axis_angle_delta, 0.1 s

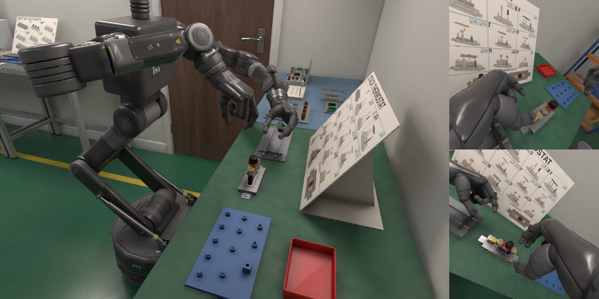R 460 -298 182, 0 0 -100, 100 -3 0, 34, tips 15 23 124, 24 71 126, 6 72 126, -10 40 66, -22 39 59. L 545 -186 112, -31 -82 -47, -93 36 0, 22, tips 15 -21 124, 15 -73 125, 6 -44 74, -10 -40 66, -21 -39 59. Base. Camera 628 -962 491, -25 83 -50, 95 30 1

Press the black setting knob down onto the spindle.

right gripper: 3.4; thumb: 0.0 0.0 0.0; index: 0.0 0.1 0.0; middle: 0.0 0.0 0.0; ring: 0.0 0.0 0.0; little: 0.0 0.0 0.0
left position: 0.3 1.0 1.4; rotation: -0.30 0.51 -0.81 0.2; gripper: 2.2; thumb: 0.0 0.0 0.0; index: 0.0 0.1 0.0; middle: 0.0 0.0 0.0; ring: 0.0 0.0 0.0; little: 0.0 0.0 0.0
base: 0.0 0.0 0.0
